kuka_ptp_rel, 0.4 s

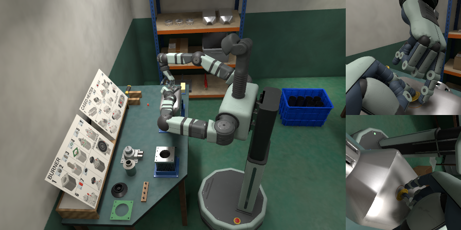R joints 114 9 15 41 41 -101 138, 573 -221 1001, 24 40 -89, -97 15 -19, 60, tips 12 -10 103, 13 89 104, 6 36 63, -8 34 55. L joints 90 9 77 87 9 22 -26, 546 -204 991, -2 -80 -60, -95 20 -23, 0, tips 18 -37 68, 15 -38 104, 5 -37 62, -8 -34 55. Torso joints 716. Base. Camera -80 1054 2060, 32 -66 -68, -92 -38 -7

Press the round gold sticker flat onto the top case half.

R: PTP_REL {A1 -0.06, A2 -0.01, A3 -0.03, A4 -0.10, A5 -0.07, A6 -0.06, A7 0.04}
R: SET_index({index_x -1.0, index_y 0.0, index_z 0.0})
L: PTP_REL {A1 -0.49, A2 -0.26, A3 -0.41, A4 -0.37, A5 -0.64, A6 0.04, A7 -0.39}
